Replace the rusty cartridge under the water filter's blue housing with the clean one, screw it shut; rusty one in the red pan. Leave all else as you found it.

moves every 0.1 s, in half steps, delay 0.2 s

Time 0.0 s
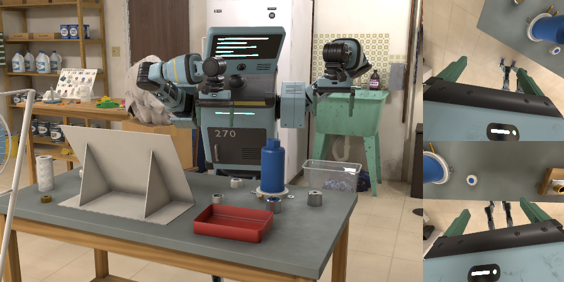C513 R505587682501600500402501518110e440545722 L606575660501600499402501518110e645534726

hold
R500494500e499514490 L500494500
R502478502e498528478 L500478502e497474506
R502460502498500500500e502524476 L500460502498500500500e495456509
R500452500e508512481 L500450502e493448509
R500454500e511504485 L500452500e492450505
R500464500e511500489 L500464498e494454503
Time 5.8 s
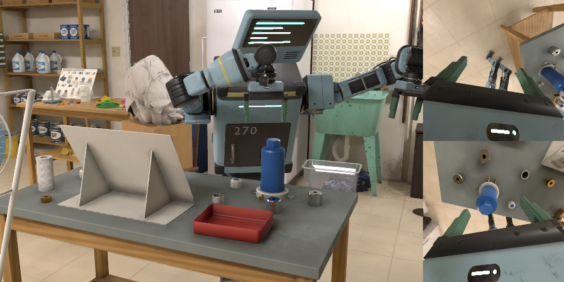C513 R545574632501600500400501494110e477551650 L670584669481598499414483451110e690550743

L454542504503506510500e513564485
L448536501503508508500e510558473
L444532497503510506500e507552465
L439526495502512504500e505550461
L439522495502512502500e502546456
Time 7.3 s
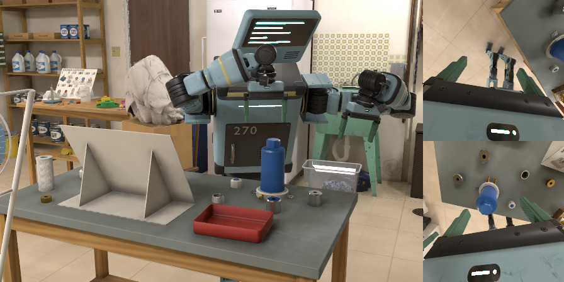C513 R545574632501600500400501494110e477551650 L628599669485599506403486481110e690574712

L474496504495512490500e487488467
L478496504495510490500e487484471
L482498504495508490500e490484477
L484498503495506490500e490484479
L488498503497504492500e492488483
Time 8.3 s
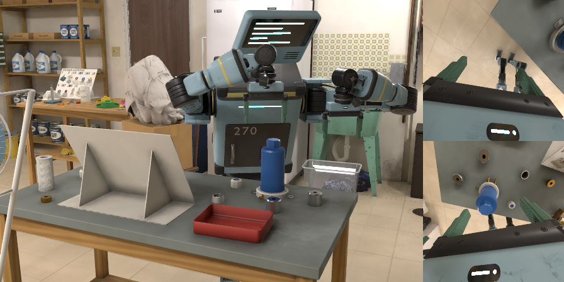C513 R545574632501600500400501494110e477551650 L619598670500600500400500494110e685568700

R480500502500500500478e474488506 L488496495500530500478
R456500506e449480513 L473488490500562500500e483488469
R430500508500500500500e426470523 L461482486500586500500e476472462
R415502510e411462534 L452478482500602500500e470464453
R407498513e406454547 L444474477500610500500e459458447
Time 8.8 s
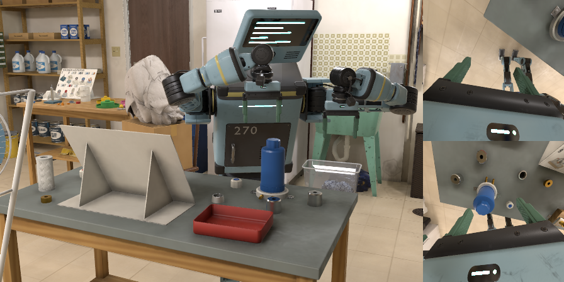C513 R539574633500600500400500494088e467547652 L615596669500600500403500525088e682565695

R405498515e408460553 L438472476500610500500e453452448
R403500513e412484550 L435470474500610500500e447456447
R403500513e420506543 L435470474500610500500e445460453
R401500513e424518543 L435474474502610500500e446460457
R405498513e430520545 L435476474500610500500e442466457
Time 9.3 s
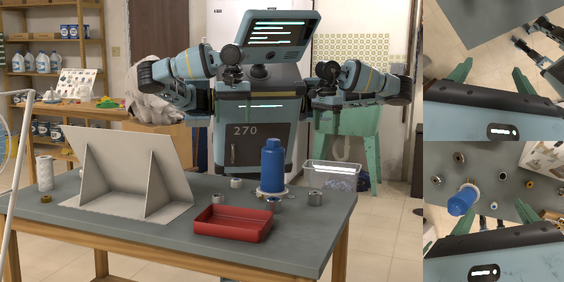C513 R513574636501600500400501494088e442541665 L599589662500600500471500596088e668554681

R413500512e438520542 L433478474500610502500e438484457
R423500511e449518539 L431480472500610502500e433498452
R440498507 L433484472500610500500e429506452
R460500504 L433486472500608500500e426506457
R480502502 L433490472500608500500e428514460
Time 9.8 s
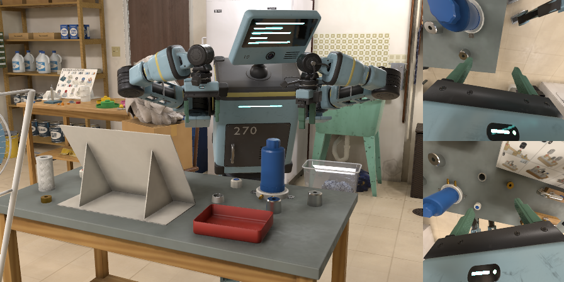C513 R490574639501600500400501494088e426546676 L581582655500600500568500574088e651550668

L431492472500610502500e424512465
L431498474500610502500e429514470
L433500474500610502500e434514476
R500500500 L444508477500610500500e438516480
L454510482500608500500e455512488
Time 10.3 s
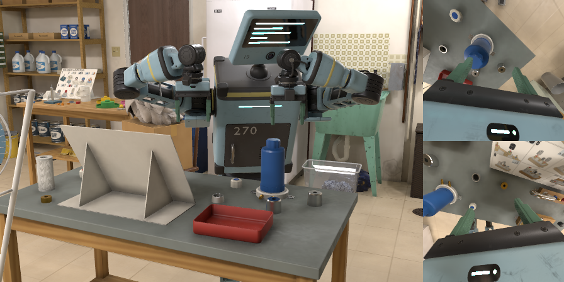C513 R486574639500600500400500494088e425547678 L563580647500600500598500480088e631553659

L469514489500596502500e478492498
L483518493500574502500e499474506
L494510497498542500500e503470508
Le505482506
L500502500500502500500
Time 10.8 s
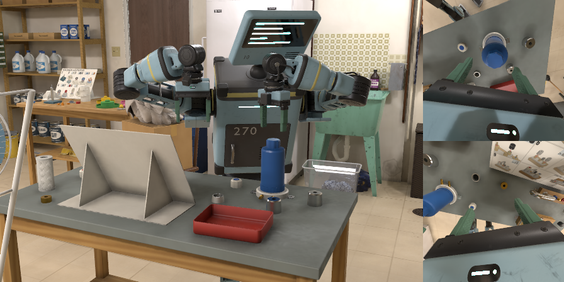C513 R486574639500600500400500494088e425547678 L553584643500600500550500414088e625550658

hold
hold
hold
L502516498500502500482
L501534494500504500500
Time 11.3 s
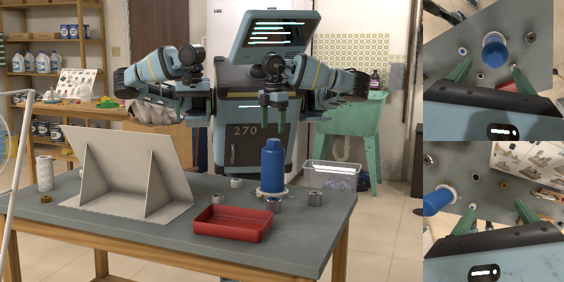C513 R486574639500600500400500494088e425547678 L553584643500600500548500412086e625550658

L501548494500504502500e508524495
L502552496500504502500e512522497
L502544498500506500500
L500530498500506500500
L500516500
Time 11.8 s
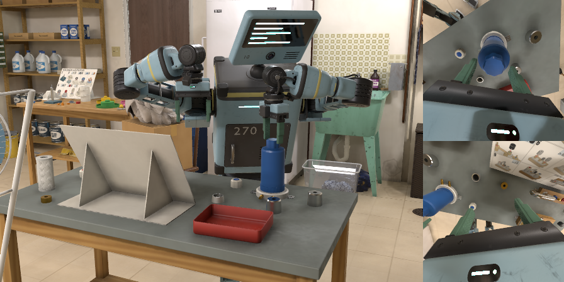C513 R486574639500600500400500494088e425547678 L554596642500600500543500410070e627555657

hold
hold
L500500500500500500463
hold
hold
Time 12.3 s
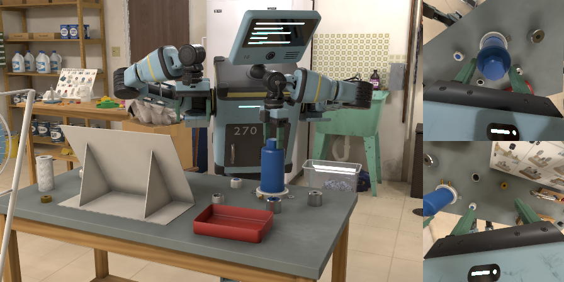C513 R486574639500600500400500494088e425547678 L554597642500600500543500410060e627557657

hold
hold
hold
L500500500500456500500
L500500500500410500500
L500500500500392500500e500484502
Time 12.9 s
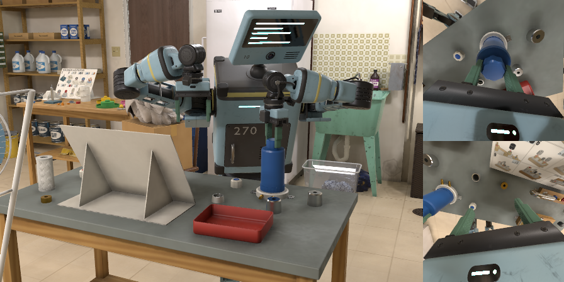C513 R486574639500600500400500494088e425547678 L554597642500600500561500421047e627557657

L500500500500390498500
L500500500500392498500e501476506
L500500500500392498500
L500500500500392498500
L500500500500394498500
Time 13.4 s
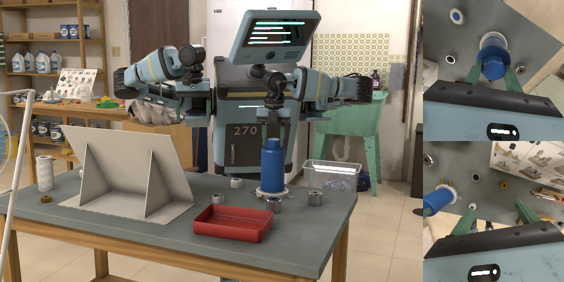C513 R486574639500600500400500494088e425547678 L554597642499600500600501501047e628552658

L500500500500392498500e497474506
L500500500500392498500
L500500500500392498500
L500500500500394498500e497478506
L500500500500394498500
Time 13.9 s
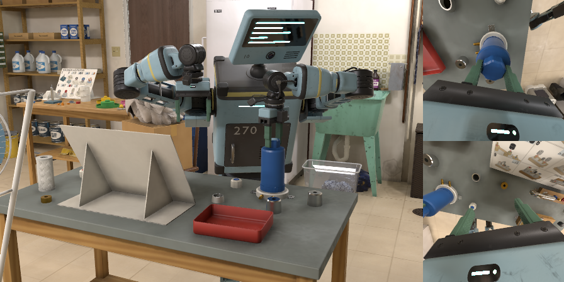C513 R486574639500600500400500494088e425547678 L554597642499600500544501590047e629547660

L500500500500392498500
L500500500500392498500e493474509
L500500500500392498500
L500500500500392498500e489472509
L500500498502392498500
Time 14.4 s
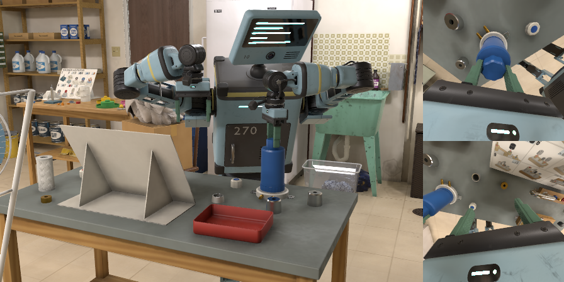C513 R486574639500600500400500494088e425547678 L554597642499600500456500590047e628541662

L500500498502392498500e491472511
L500500498500392498500
L500500498500392498500
L500500498500394498500e489470513
L500500498500394498500
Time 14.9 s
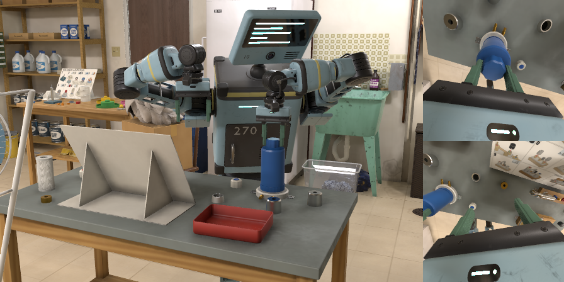C513 R486574639500600500400500494088e425547678 L554597642499600500401499511047e627534665

L500500498500392498500e488468517
L500500498500392498500
L500500498500392498500e484466520
L502500498500392498500
L502500498500400498519
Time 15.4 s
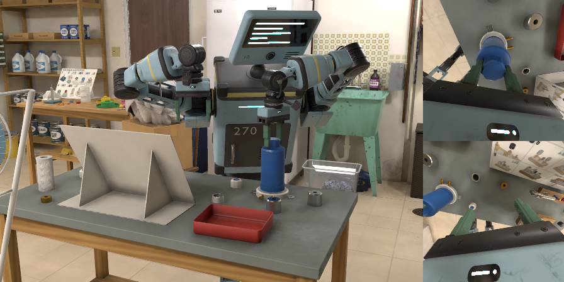C513 R486574639500600500400500494088e425547678 L554597642499600500438499422047e623526669

L502500498500436498500
hold
L500500500500500500500e494492505
L498500502500516500500e498498500
L498500502500554500500e512526483
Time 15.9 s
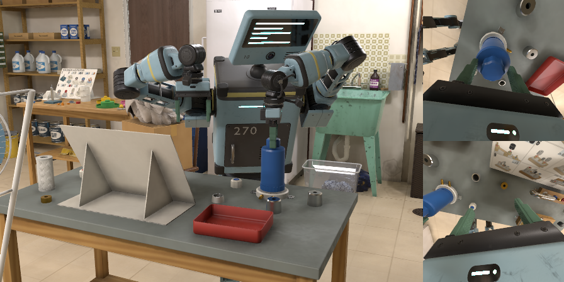C513 R486574639500600500400500494088e425547678 L554597642500600500481500402066e621521672

L500500500502590500500e523550470
L502500498502608500500
L500500500500612500500
L500500500500610500500e511530485
L500500500500610500500
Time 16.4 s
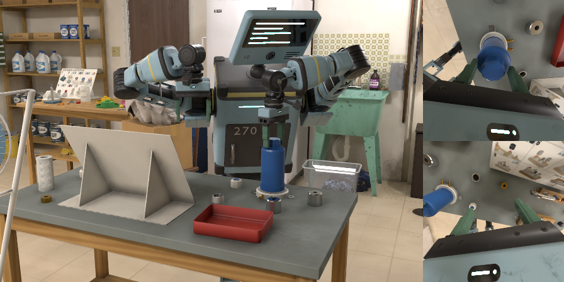C513 R486574639500600500400500494088e425547678 L554597642500600500417500444066e626531666

L500500500500610500500e507526487
L500500500502612500500
L500500500502612500500e503528488
L500502500502612500500
L500500500500610500500e503522492
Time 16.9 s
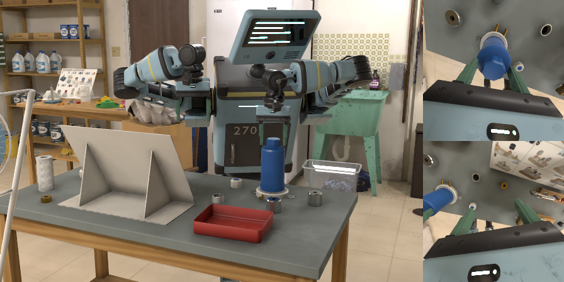C513 R486574639500600500400500494088e425547678 L554597642500600500410500543066e627539663

L500500500500610500500
L498500502500612500500e501522492
L500502500502610500500e499516494
L500500500500608500500e500506498
L500500500500608500500
